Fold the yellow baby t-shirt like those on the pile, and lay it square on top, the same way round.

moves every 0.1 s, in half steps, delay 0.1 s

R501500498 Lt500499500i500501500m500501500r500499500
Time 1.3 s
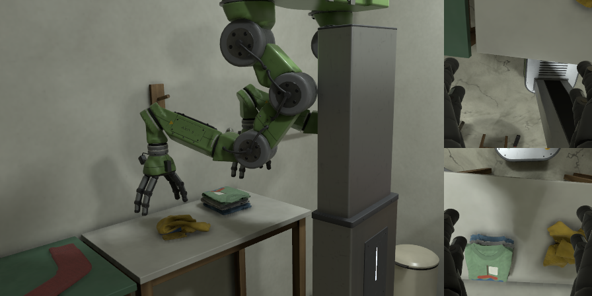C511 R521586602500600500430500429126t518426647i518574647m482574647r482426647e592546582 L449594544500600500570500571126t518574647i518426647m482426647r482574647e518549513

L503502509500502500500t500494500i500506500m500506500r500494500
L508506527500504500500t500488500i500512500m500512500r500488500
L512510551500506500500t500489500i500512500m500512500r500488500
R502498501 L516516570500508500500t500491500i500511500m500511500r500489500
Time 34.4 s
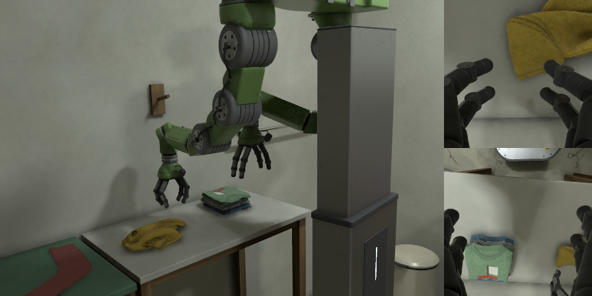C511 R521586602500600500430500429126t518426647i518574647m482574647r482426647e592545582 L447618621500600500420500440056t519536647i518464647m482464646r482536647e488549556

L501500498
L500508500500496500500t500495500i500505500m500505500r500495500
L499522502500488500500t500491498i500512498m500512498r500488498
L497532501500484500500t500498500i500502500m500502500r500498500
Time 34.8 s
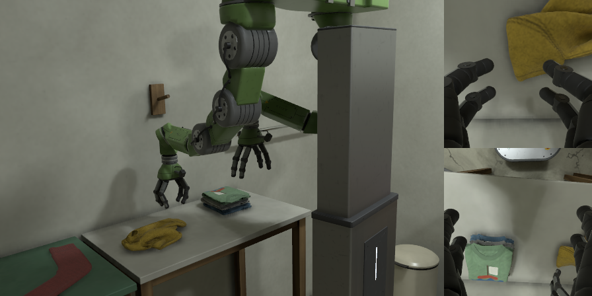C511 R521586602500600500430500429126t518426647i518574647m482574647r482426647e592545582 L447620621500600500422500438051t519533647i518466647m482466646r482534647e488549556

L497534501500482500500t500495499i500506499m500506499r500494499
L497534501500482500500t500501501i500497501m500497501r500502501
L496534502502482501500
L497536501502482501500
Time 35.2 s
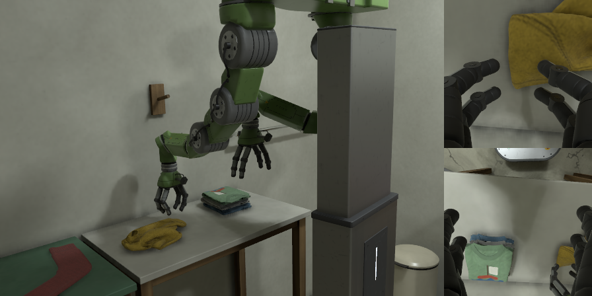C511 R521586602500600500430500429126t518426647i518574647m482574647r482426647e592545582 L446627621500600499430500428042t519529646i518471646m482471646r482529646e487548558

L497536501500482500500t500501500i500499500
L499526502500486500500r500501500
L500510500
hold
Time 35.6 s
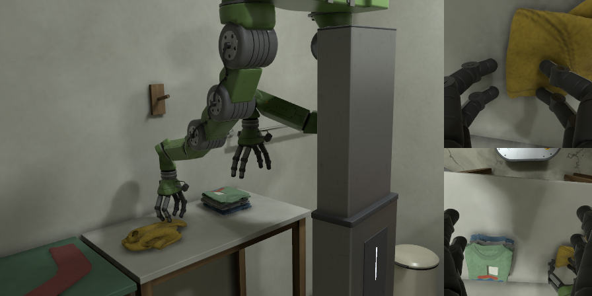C511 R521586602500600500430500429126t518426647i518574647m482574647r482426647e592545582 L445634622500600499439500421045t519531647i518469646m482469647r482531647e485546561

hold
hold
hold
L501500498
L501502498
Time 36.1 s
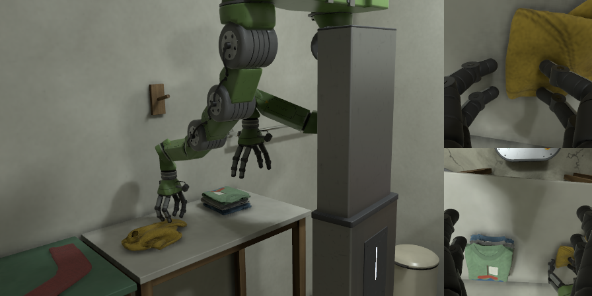C511 R521586602500600500430500429126t518426647i518574647m482574647r482426647e592545582 L446634622500600500439500421045t519531647i518469646m482469647r482531647e485546561

L501504498
L501506498
L501508498
L501508498
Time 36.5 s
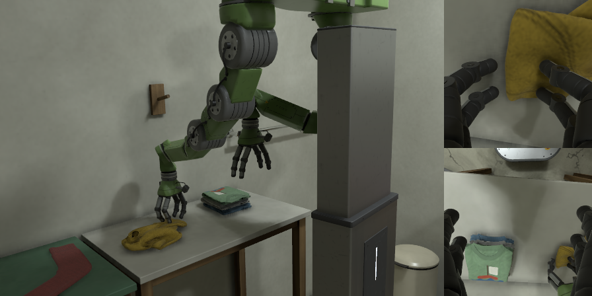C511 R521586602500600500430500429126t518426647i518574647m482574647r482426647e592545582 L445635622500600499439500421045t519531647i518469646m482469647r482531647e485546561

L501508498
L502510497
L501498498
hold
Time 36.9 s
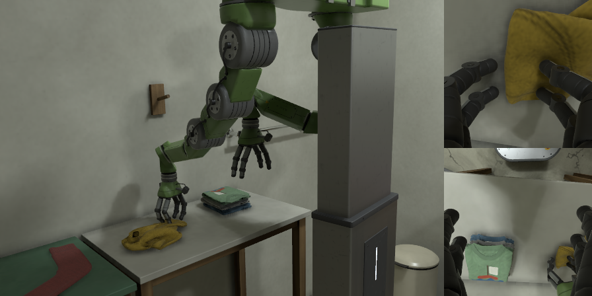C511 R521586602500600500430500429126t518426647i518574647m482574647r482426647e592545582 L445636622500600499439499421045t519531646i518469646m482469647r482531647e484545562

hold
Lt499501501
hold
hold
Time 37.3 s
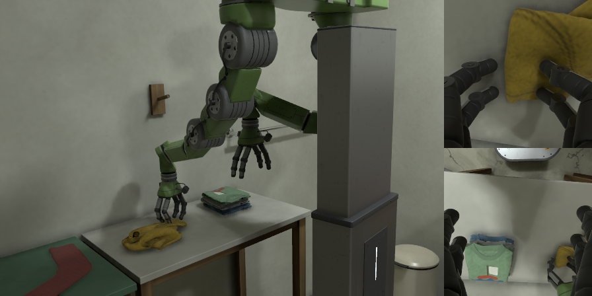C511 R521586602500600500430500429126t518426647i518574647m482574647r482426647e592546582 L445636622500600499439499421045t519531646i518469646m482469647r482531647e484546562

Lt500497500i500503500m500503500r500497500
L502502497t500494499i500508499m500508499r500492498
L501504498t500483495i500522494m500522494r500477493
Lt500475491i500533487m500533487r500466486
